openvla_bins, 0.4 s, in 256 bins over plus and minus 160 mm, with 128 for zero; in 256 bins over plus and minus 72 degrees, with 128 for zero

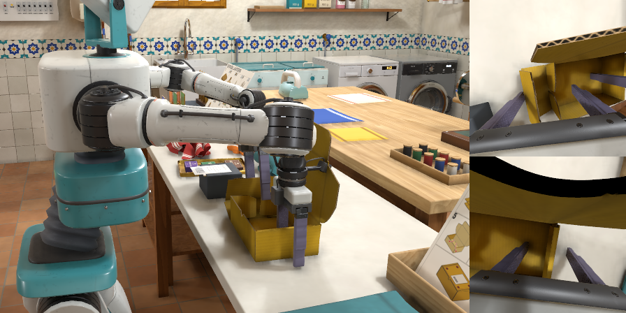R 130 220 1214, 1 97 26, 25 25 -94, 99. L 66 104 1432, 7 100 0, 25 -1 -97, 124. Base. Camera 578, 1 -96 -29

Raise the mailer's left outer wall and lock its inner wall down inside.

128 128 128 128 128 128 199 129 122 125 128 128 128 243 128 128 128
